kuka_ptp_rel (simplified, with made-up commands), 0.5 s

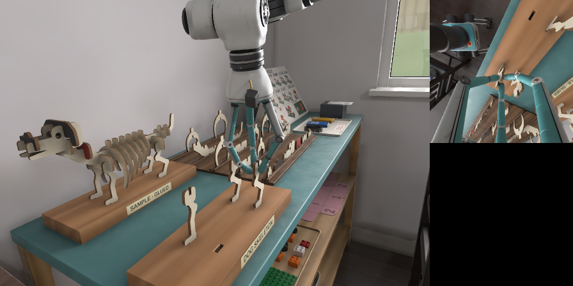R joints 82 34 -98 103 -98 89 -79, 423 -96 119, -7 -14 -99, 86 -51 1, 12, tips 0 -12 200, 11 6 199, -11 6 200. Torso joints 457. Base. Camera 471 459 342, 6 -95 -29, -100 -4 -5

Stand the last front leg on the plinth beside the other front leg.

PTP_REL {A1 2.91, A2 9.01, A3 2.17, A4 4.44, A5 3.22, A6 2.87, A7 5.90}
GRIP(22.8)
SET_thumb({thumb_x 0.0, thumb_y -6.3, thumb_z -0.9})
SET_index({index_x 2.4, index_y 2.2, index_z 0.1})
SET_middle({middle_x -3.6, middle_y 2.1, middle_z -1.1})
